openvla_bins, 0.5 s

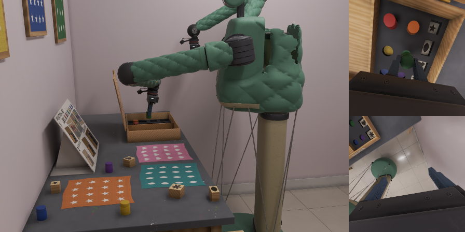R 135 -382 2497, 1 97 24, 9 -24 97, 110. L -162 -18 2296, -16 96 21, -16 -23 96, 32. Base. Camera 635, -1 -97 -24

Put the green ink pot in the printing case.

128 128 128 128 128 128 255 128 141 133 128 128 128 57 128 128 128
